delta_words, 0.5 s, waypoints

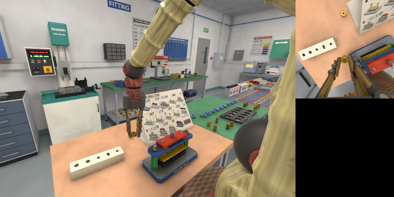R -60 321 534, -2 100 1, 98 2 21, 26. Base. Camera 496, 0 29 96, 100 -1 0

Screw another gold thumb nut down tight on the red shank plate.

R right 112 up 21 near 23 ccw 9 tipright 1 close 26 B500500500
